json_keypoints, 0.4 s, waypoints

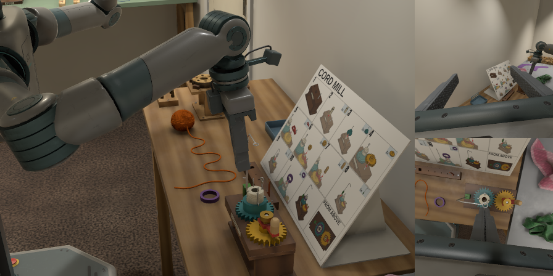R 555 -553 204, 13 1 -99, 0 -100 0, 0. L 500 158 469, 68 -73 -7, -72 -68 12, 128. Base. Camera 320 -1430 727, 17 87 -46, 98 -20 -2
{"right": {"points": [539.2, -553.9, 322.8, 554.8, -543.1, 203.9, 554.9, -563.5, 203.8]}, "left": {"points": [418.4, 246.1, 477.5, 446.5, 108.0, 478.0, 553.2, 208.8, 459.7]}, "base": [0.0, 0.0, 0.000]}

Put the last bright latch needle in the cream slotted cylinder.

{"right": {"points": [542.0, -554.1, 322.8, 558.4, -543.0, 204.0, 558.3, -563.5, 203.8]}, "left": {"points": [417.7, 246.6, 477.6, 445.7, 108.4, 478.2, 552.5, 209.3, 460.0]}, "base": [0.0, -0.1, 0.000]}
